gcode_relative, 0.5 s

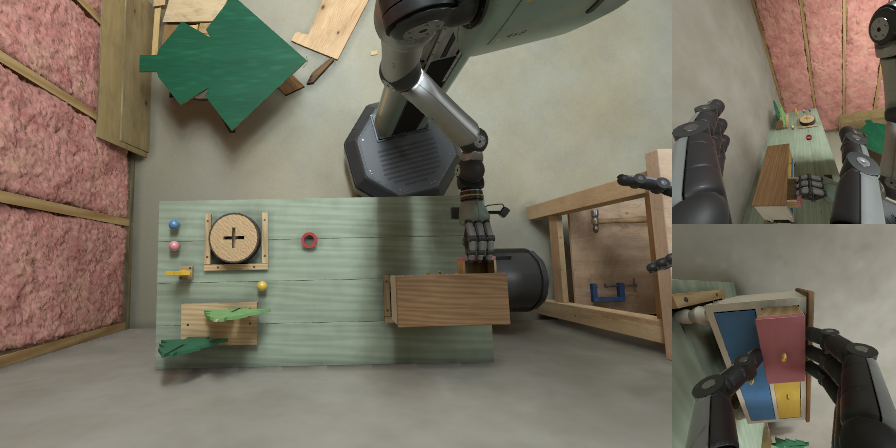R 512 -89 149, 97 -24 3, -3 1 100, 44, tips 0 -32 145, 23 30 147, 0 30 147, -23 30 147. L 498 55 558, -13 -99 -7, -94 14 -32, 126, tips 0 76 145, 23 -74 147, 0 -74 147, -23 -74 147. Base. Camera 441 -456 1190, -10 3 -99, 25 97 0

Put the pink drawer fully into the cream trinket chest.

T1 G91 G1 X25.2 Y-5.9 Z0.5 A0.0 B0.0 C0.0 S52.9
T1 M100 (thumb) 0.0 -9.4 1.2
T1 M100 (index) 0.0 7.5 0.6
T1 M100 (middle) 0.0 7.2 0.6
T1 M100 (ring) 0.0 7.7 0.6
T2 G91 G1 X-0.1 Y-0.1 Z0.1
